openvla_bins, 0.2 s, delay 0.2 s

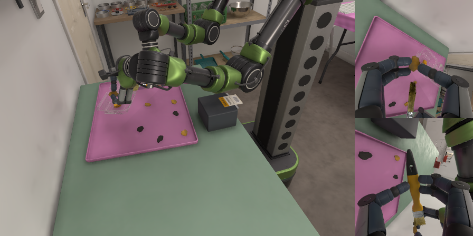R -44 -120 793, 39 87 -30, 30 -43 -85, 15, tips 0 -16 129, 12 16 130, -12 16 130. L -204 -76 731, -52 48 71, -39 -87 30, 11, tips 0 16 129, 12 -13 131, -12 -13 130. Base. Camera 1411, -7 -76 -64

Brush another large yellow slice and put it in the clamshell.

122 130 126 128 128 128 0 128 128 128 128 128 128 128 128 128 128 128 128 128 128 128 0 128 128 128 128 128 128 128 128 128 128 128 128
